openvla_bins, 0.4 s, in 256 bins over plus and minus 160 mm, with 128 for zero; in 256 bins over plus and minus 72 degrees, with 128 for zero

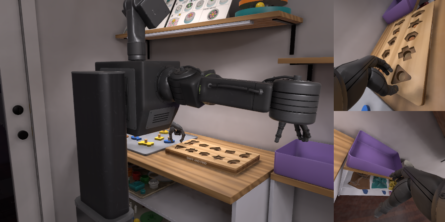R 429 98 915, 1 98 18, 97 -5 23, 81, tips 13 -10 103, 18 89 104, 3 90 105, -11 90 102, -24 88 86. L 53 161 1430, 1 98 18, -99 4 -13, 35, tips 12 -16 104, 20 -64 105, 5 -63 105, -8 -34 55, -18 -33 49. Base. Camera 480, -1 -98 -18

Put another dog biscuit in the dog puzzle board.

128 128 128 128 128 128 255 128 128 128 128 128 128 128 128 128 128 128 128 128 128 128 55 117 195 127 80 119 112 128 128 128 128 128 128 128 128 128 128 128 128 128 128 128 128 128 128
